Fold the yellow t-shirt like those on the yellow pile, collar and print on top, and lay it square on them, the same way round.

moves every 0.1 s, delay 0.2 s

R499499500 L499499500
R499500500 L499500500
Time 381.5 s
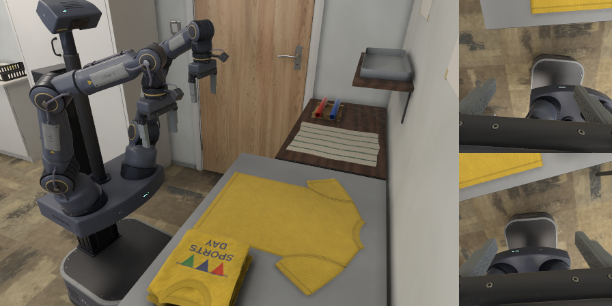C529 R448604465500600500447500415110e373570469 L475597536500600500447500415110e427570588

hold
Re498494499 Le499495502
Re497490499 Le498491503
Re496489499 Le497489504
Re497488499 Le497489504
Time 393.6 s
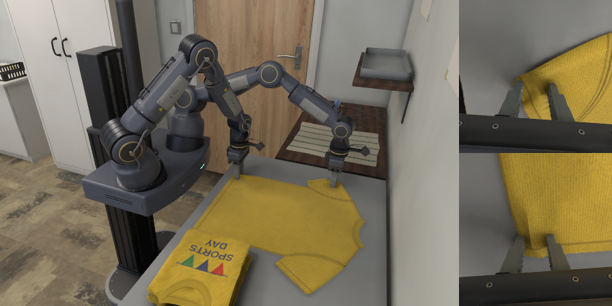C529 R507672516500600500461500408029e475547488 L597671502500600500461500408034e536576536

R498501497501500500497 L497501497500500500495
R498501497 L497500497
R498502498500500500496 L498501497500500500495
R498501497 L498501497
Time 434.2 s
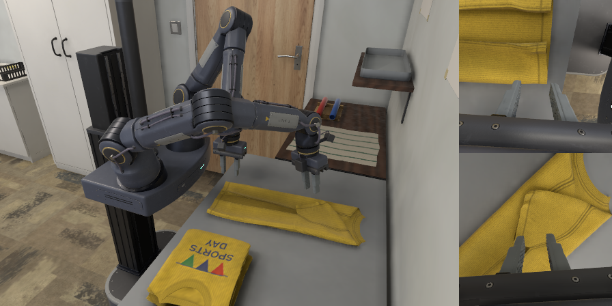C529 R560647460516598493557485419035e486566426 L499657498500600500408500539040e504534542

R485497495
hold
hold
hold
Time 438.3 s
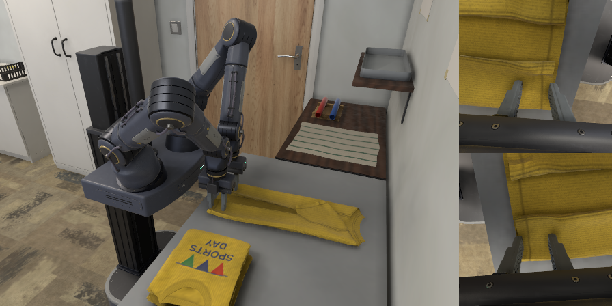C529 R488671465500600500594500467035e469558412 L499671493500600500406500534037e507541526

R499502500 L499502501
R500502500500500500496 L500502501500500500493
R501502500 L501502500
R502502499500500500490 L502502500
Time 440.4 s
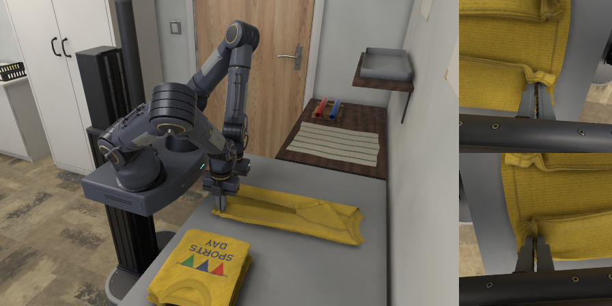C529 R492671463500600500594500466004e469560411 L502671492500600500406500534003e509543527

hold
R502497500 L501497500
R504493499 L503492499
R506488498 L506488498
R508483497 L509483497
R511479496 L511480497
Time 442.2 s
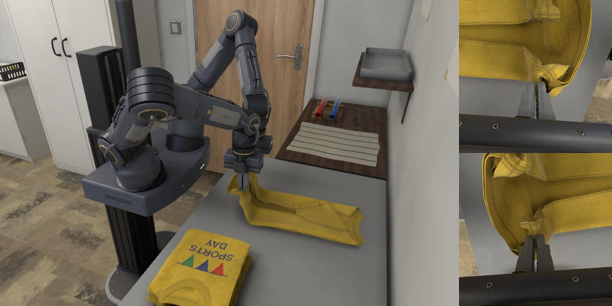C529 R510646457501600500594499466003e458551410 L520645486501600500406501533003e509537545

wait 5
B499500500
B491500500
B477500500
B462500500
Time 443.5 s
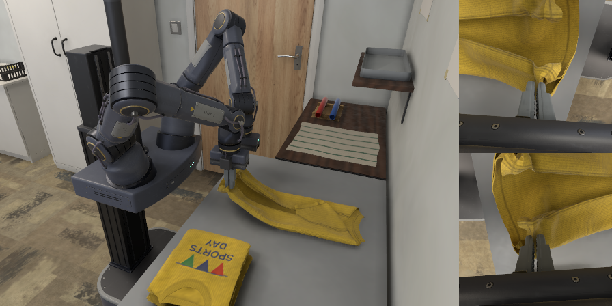C529 R490645465501600500594499466003e439551418 L501645494501600500406501534003e489537553

B468500500
B483500500
hold
hold
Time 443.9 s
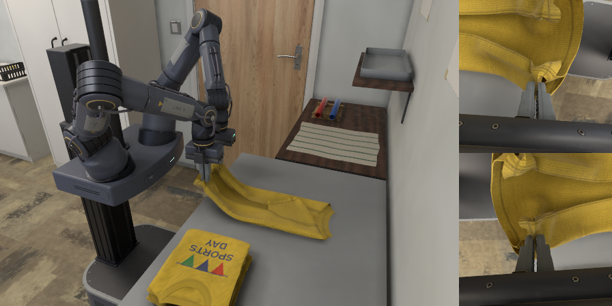C529 R477645471501600500594499466003e426551423 L487645500501600500406501533003e476537559

hold
hold
hold
hold
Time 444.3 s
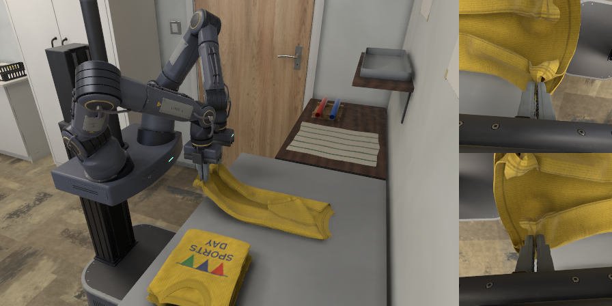C529 R477646471501600500594499466003e426551423 L488646499501600500406501533003e476537559

hold
hold
hold
R497497501 L497497501
R495495502 L495495502
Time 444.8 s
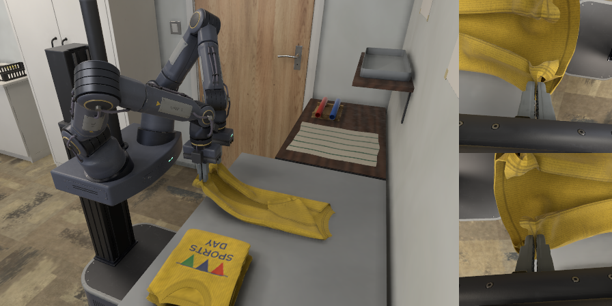C529 R477645471501600500594499466003e426551423 L488646499501600500406501533003e476537559

R492492504500501499500 L492492504500501499500
R489490505499501499500 L490489505
R486487506499501499500 L487486505499501498500
R484485507499501498500 L485485506499501498500
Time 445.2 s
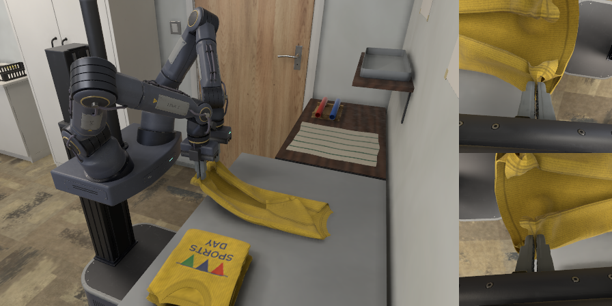C529 R473642472502600499594498465003e423548424 L484642501502600500406502534003e474535561

R482483508 L484483507499502499500
R482482508499501498500 L483482507499502499500
R481481508499502498500 L482481508499501498500
R480481508 L482481508500501498500
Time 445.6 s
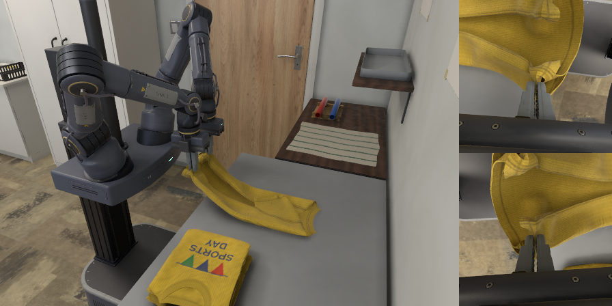C529 R467636475504600498593495464003e415542427 L478636503504600498407504536003e467530567

R482482508500502499500 L483483507500502499500
R484484507 L485485506499502499500
R485486506499501499500 L487486506499501499500
R488489505 L489488505500501499500
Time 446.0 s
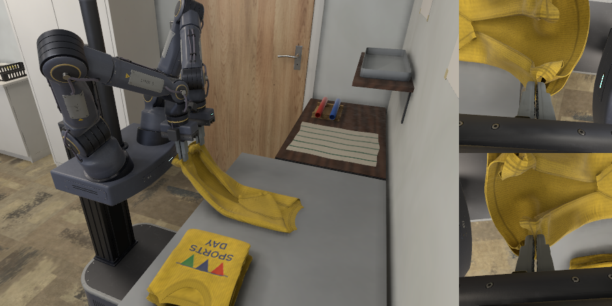C529 R459627478507600497592493462003e405535431 L471628506507600497408507538003e460527573

R491492504500501499500 L492492504500501499500
R494494503 L494494502
hold
hold
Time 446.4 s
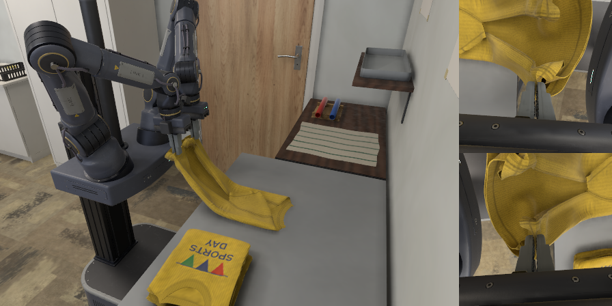C529 R456625479508600497592492461003e399533434 L468625508508600497408508539003e456526576

R499499500 L499500501
hold
hold
hold
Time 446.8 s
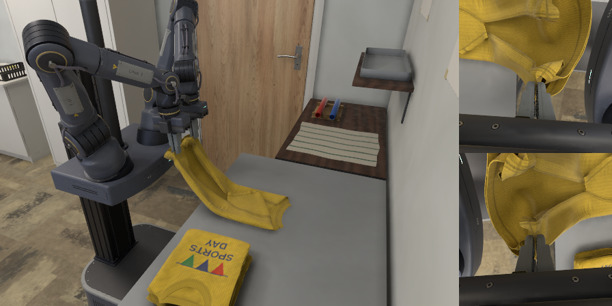C529 R455624479508600497592492461003e399532434 L467624508508600497408508539003e456526576

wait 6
R497499502 L497499501
R495499503 L495499502
R491499504e495499501 L491499504
R487499505499500500500e491497503 L487499505
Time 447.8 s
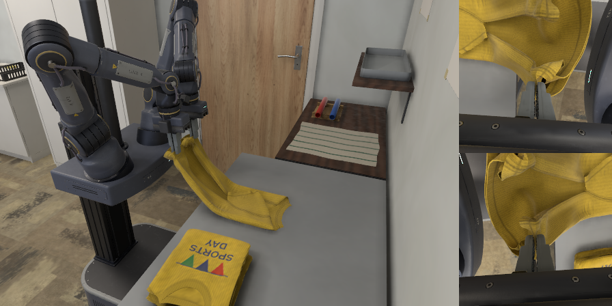C529 R455624480508600497592492461003e398532434 L467624508508600497408508539003e456526577

R483498506e487495506 L483498506
R481498507 L481497507
R481498507 L481498508
R481498507 L481498508
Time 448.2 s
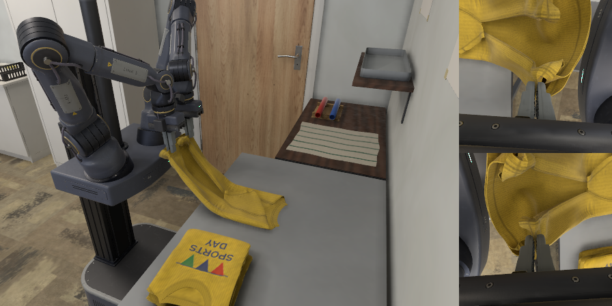C529 R449624482508600496592491461003e393530437 L461624510508600497408509539003e453525579

R483498507 L483498507
R485499506 L486499506
R489499504 L489499504
R493499503 L492499502
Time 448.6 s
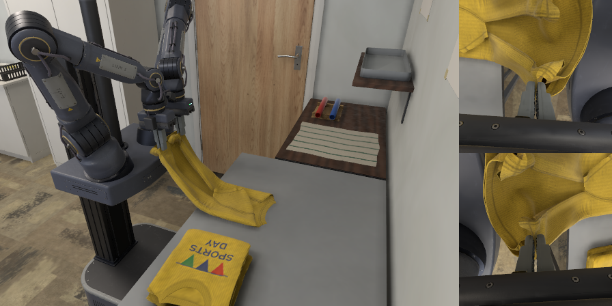C529 R442623484508600496592491461003e385528442 L454623512508600497408509539003e450524582

hold
L499500501
hold
R499499500
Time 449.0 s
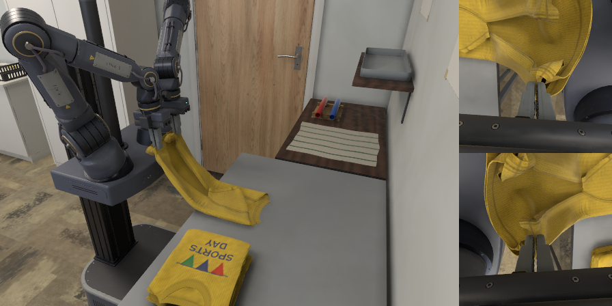C529 R440623485508600496592491461003e383527443 L451623513508600497408509539003e449524582

hold
hold
hold
hold
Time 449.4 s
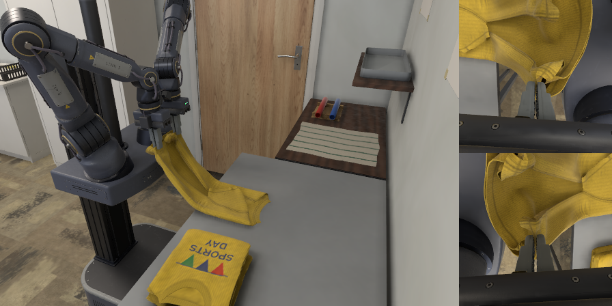C529 R439623485508600496592492461003e382527444 L451623513508600497408508539003e449524582

R502498499 L502498499
R506496497501500501500 L506496497500500501500
R510495495501500502500 L510494495501500502500
R513494494501500503500 L513494494501500503500
R517493493501500503500 L517494492502500503500
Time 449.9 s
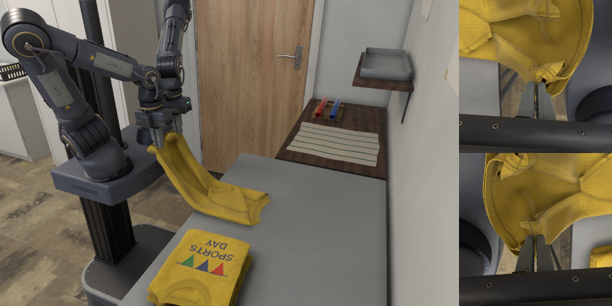C529 R442622484506600497592493461003e384528442 L454622512506600497408507539003e450525582

R520493491502500504500 L520493491502500504500
R522494489502500504500 L522494489502500504500
R526495487502500505500 L526494487502500505500
R528496486502500506500 L528496486502500505500
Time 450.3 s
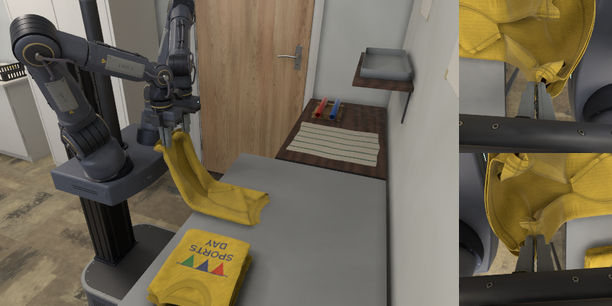C529 R451619480500600500592500461003e394531435 L463619508500600500408500539003e455526578

R530498485502500506500e534519480 L530498486502500506500
R532500485503500506500 L532501485503500506500
R533503485503500506500 L533503484503500506500
R534506484503500507500 L535506483503500507500
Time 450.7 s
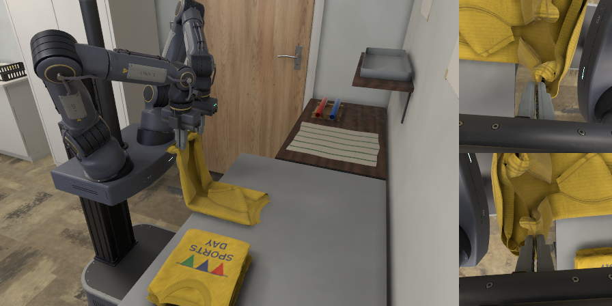C529 R464618474491600504591510461003e408539427 L476618502491600504408490539003e465529570

R535509483503500507500 L535509483503500508500
R534512483503500507500 L534512484503500507500
R533515484503500507500 L533515485503500507500
R531518486503500507500 L531518486503500507500
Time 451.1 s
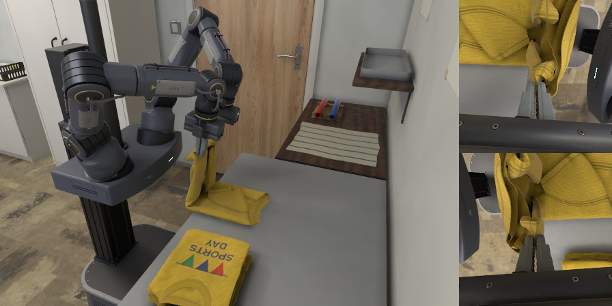C529 R481623465478597509589524462003e424550424 L493623494478597509411477538003e478538558

R530522487503500508500 L530522486503500507500
R527524488503500507500e534535502 L527524488503500507500
R525526489503500507500 L525526490503500507500
R521527491503500507500 L521527491503500507500
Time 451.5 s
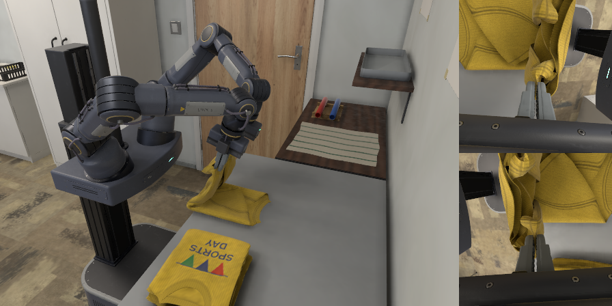C529 R493632460468594514586534463003e439563424 L505632488469594513414466537003e489552547

R519528493502500506500 L518528492503500507500
R515527494502500506500 L515528494503500506500
R512527495502500506500 L513528495503500506500
R509526496502500505500 L510525496502500505500
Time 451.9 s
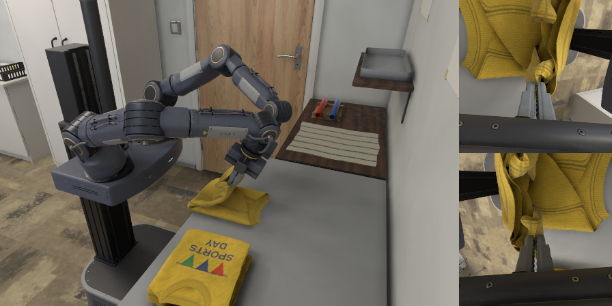C529 R502645456457589518581546465003e451577428 L514645485458589518418454535003e496568537

R507524497502500505500 L507524497502500505500
R505522498502500505500 L505522498502500504500
R504520499502500504500 L503520498502500504500
R502516500501500503500 L502516499502500503500
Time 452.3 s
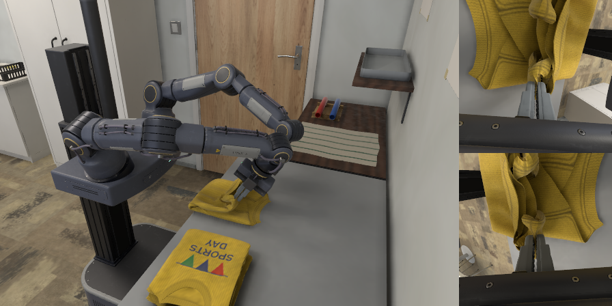C529 R505655455451585521578553466003e458588432 L517655483452585521422447534003e499582530

R501513500501500502500 L501513500501500502500
R500510500501500502500 L500510500501500502500
R500507500 L499507501
hold
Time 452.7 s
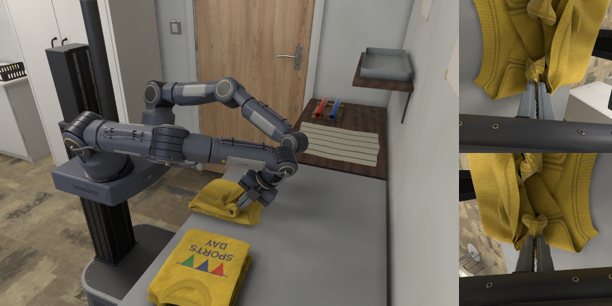C529 R506661455448582522575557468003e461594435 L518661483448582523424443532003e499591526

R499500500500500500500 L499500501
hold
hold
hold
hold
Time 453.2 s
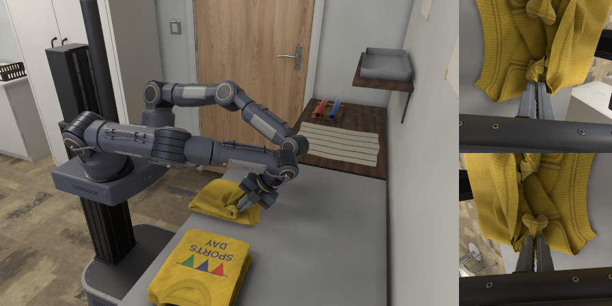C529 R506662454447582522575557468003e461595436 L518662483448582523424443532003e499592526

R500502500 L500502500
R502503500500500500513 L502503500500500500513
R502502500 L501502500
R500500500499500498521 L500500500499500499521
R499498501 L499499501499500498500
R499497500499500497500 L499497501499500497500
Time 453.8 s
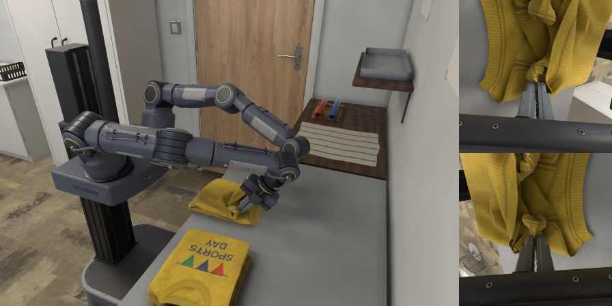C529 R507663454448583522576556467005e461596436 L519663482448582522424443532003e498594525

R501498500499500497500 L501498500498500496500
R503498499498500496500 L503498499498500496500
R507498497497500493500 L507498498497500493500
R510497495496500490500 L510497496496500490500
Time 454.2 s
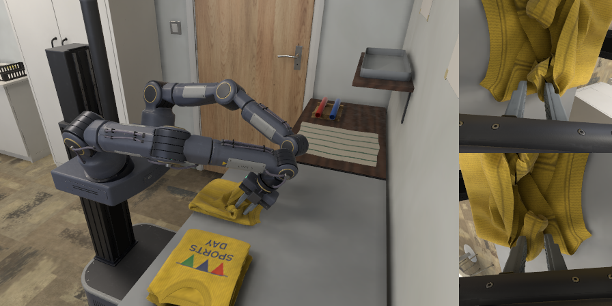C529 R508663454451585521578553467024e460593435 L520663482452585521422447533024e499590527

R513497494495500488500e495492493 L513497494495500489500
R515497494494500487500 L515497493494500488500
R515495494494500487500 L515495494494500487500
R513491494495500488500 L513491495494500487500
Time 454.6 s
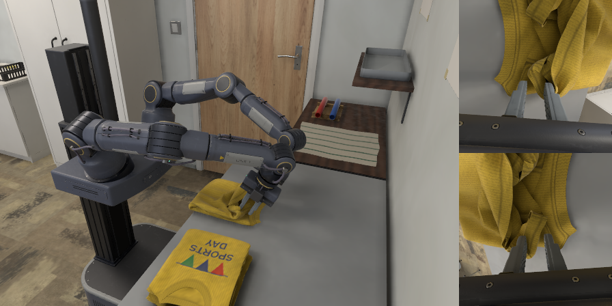C529 R513662452465592515585538464024e458589432 L525662480464592516415461536024e498583529

R510486495495500488500 L511486496495500488500
R507481497495500489500 L507480497495500489500
R500477500496500490500 L500477500495500490500
R495475503496500491500 L495475503496500491500
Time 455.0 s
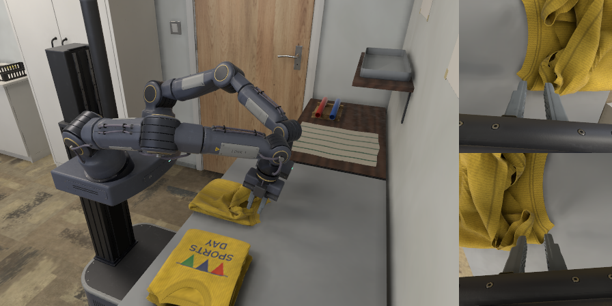C529 R519657449482598508590520462024e453580429 L531658477482598508410480539024e496572533

R490478505497500492500 L490479505497500492500
R489483505497500493500 L489483505497500493500
R492492503 L493491504
R497497502 L497497502
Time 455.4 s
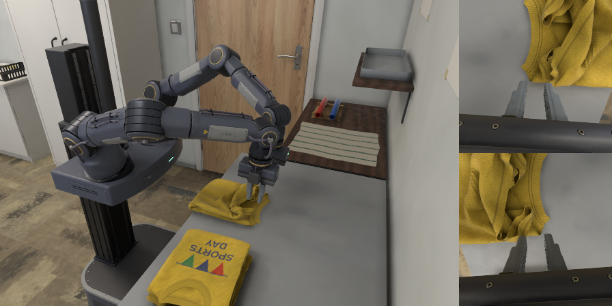C529 R516648450495600502592506461024e446569426 L528648478495600502408495539024e492559539

hold
hold
R494498502500500499500 L494498502500499499500
R489497504 L489497504
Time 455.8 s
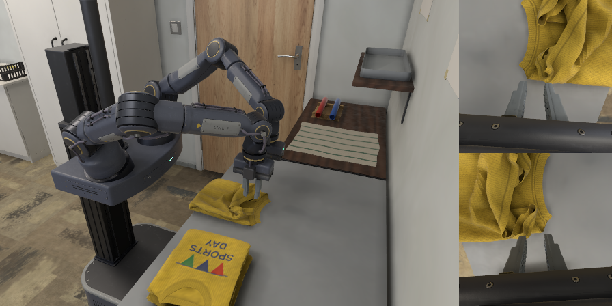C529 R515647451497600501592504461024e445569426 L527647479497600502408496539024e491558540

R483495505499501498500 L483495506499498498500
R479496507498501497497e485489493 L479496508499497497497
R476497508498500496500 L476497510499497496500
R474499508499500496500 L475499510499497496500
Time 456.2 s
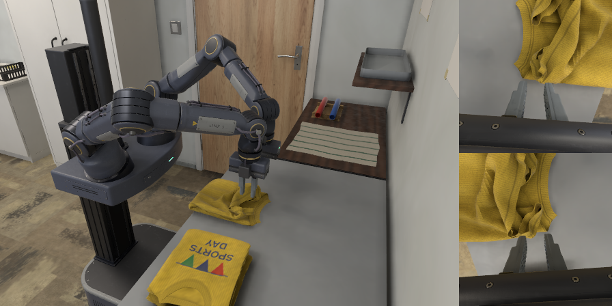C529 R509646453500600500592500460024e440564424 L521646481500600501407500536024e488552543

R474502508498501496500 L475502509498496496500e490485509
R475506508498501496496 L476506509498495496497
R478510507498501496500 L478510509498495495500
R481514506498501496500 L481513507499496495500
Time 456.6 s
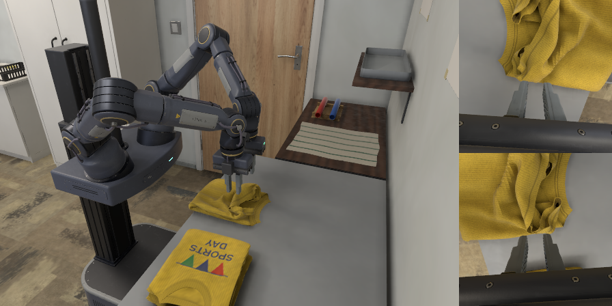C529 R499646456505600497591494460017e432557422 L512646484505600499405506532018e483545546

R484518504498500495500 L485518506499496495500
R488521503498500495497 L488521505498495495497
R492523502498501496500 L492523503498495495500
R495523502498501496500e508509500 L496524502499496496500
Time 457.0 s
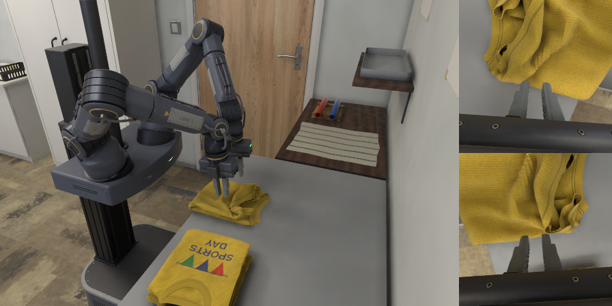C529 R492654457513599494590486459014e430555422 L504654487513599497404514525015e478543543

R497523501498500497500 L498523501499497497500
R499521501499500497500 L499520501499498497500
R500516501 L500517501499498497500
R500512500499501498497 L500512500500498498497
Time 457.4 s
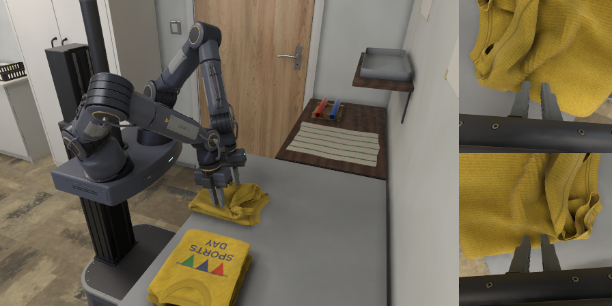C529 R490664458517598492589481459014e433559422 L503664487519598496404519519015e477545536

R500507500499501499496 L500507500500499499500
R500502500499500500510 L500503500500500499505
R502499499499500499509 L502500501
R503499499499500498520 L503499500499500499518
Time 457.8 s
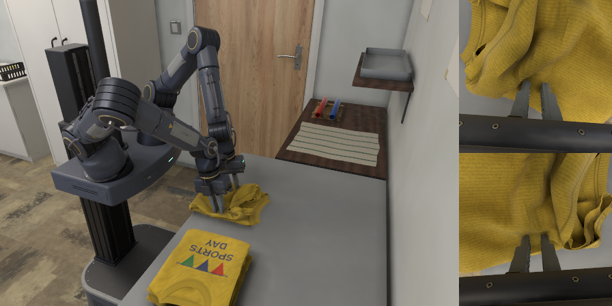C529 R490668458519598491588478458010e435560423 L503668487521598496404522517015e476547532

R504499499500500499500 L504499500
R504499499501500501522 L504499500500500500519
R505499498 L505499500501500501500
R505499498501500501517 L506499500501500502513
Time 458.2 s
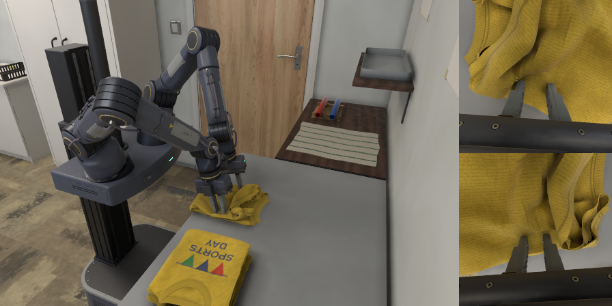C529 R492668457520597491588478458038e435561423 L505668487522597496404523517042e477547533

R506499497501500502500 L507499500500500503500
R505500497501500503513 L507500499500500503514
R506500497501500504500 L508500499501500503500
R506500497502500504514 L506500499501500504513
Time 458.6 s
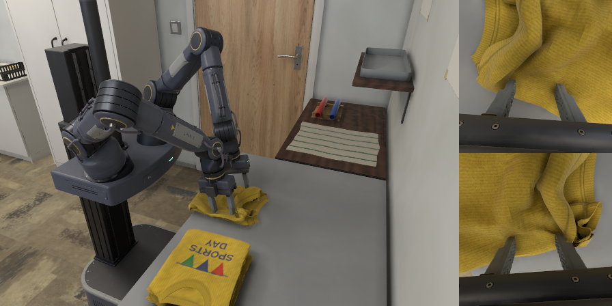C529 R495667456518598492589480458062e436562422 L507667487519598496403519517062e481549535

R506500497502500503500 L507500500500500504500
R506500497501500503513 L507500499500500503514
R506500498501500502500 L507500499501500503500
R506500498501500502510 L506501499501500503510
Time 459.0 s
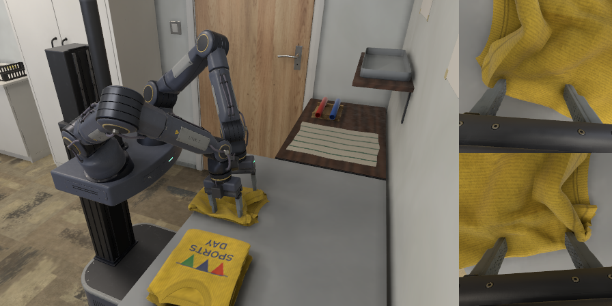C529 R497667454512599494590486458088e437565421 L511667486513599497402514517088e485552538

R506500497501500502500 L507500499500500502500
R505501498501500502506 L506500499500500502506
R504500498 L504500500
R503500499500500501500 L503501500
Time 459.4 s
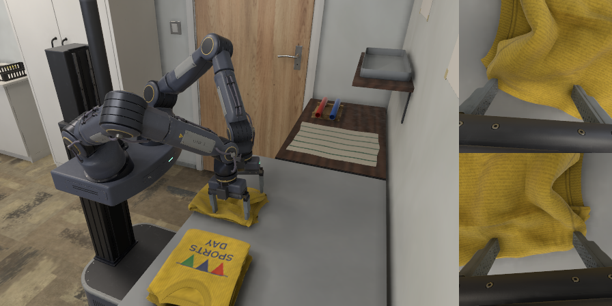C529 R500668453508600496590491458109e439568420 L514668485509600498402509517110e488555539

L502500500500500500500
R501499500
R500495500 L500496501
R500491501 L499491501
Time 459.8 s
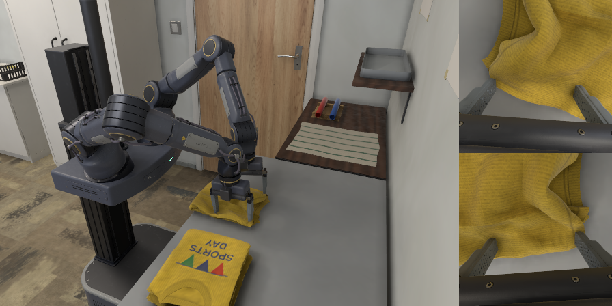C529 R501668452507600497590493457109e440569421 L515668485508600499402508517110e489556539

R499484501 L499484500
R499478500 L499478500
R499476500 L500475500
R500475501e493491499 L499475501
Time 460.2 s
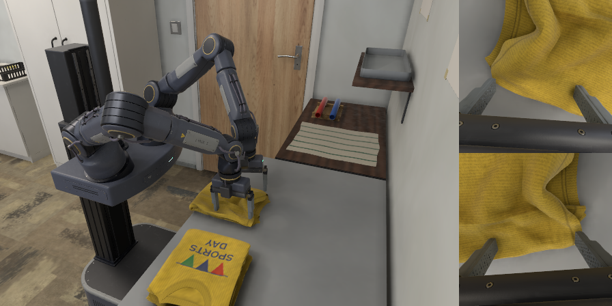C529 R501663452507600496590492457109e437565421 L515663485508600499402508517110e487552541

R499480501 L499480501
R499486500 L499486501
L500493501
R500497501 L500497500
